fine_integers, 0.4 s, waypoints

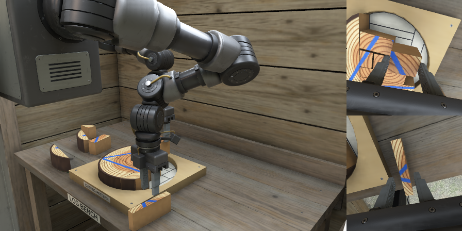R 256 -190 110, 0 0 -100, -7 -100 0, 37. L 483 -4 154, 0 0 -100, -2 -100 0, 56. Base. Camera -260 -764 556, 70 65 -29, 68 -74 -1
25600,-18970,10950,-31363,1099,-20,3723,48326,-429,15393,-31399,338,54,5624,0,0,0

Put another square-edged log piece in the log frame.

25603,-18808,10955,-31372,1101,-20,3723,48599,-758,15373,-31399,184,-61,4835,2,0,1
